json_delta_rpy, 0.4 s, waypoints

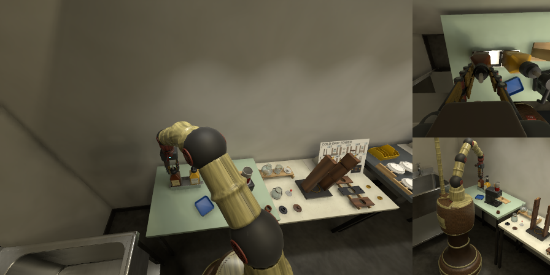R 618 344 975, 1 0 -100, 4 -100 0, 39. Base. Camera 62 188 1745, 73 -7 -68, -9 -100 0

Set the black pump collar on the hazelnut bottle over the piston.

{"arm": {"position": {"x": -0.5, "y": 0.3, "z": -2.0}, "rotation": {"roll": 0.4, "pitch": 0.2, "yaw": -52.5}, "grip": 0.20}}
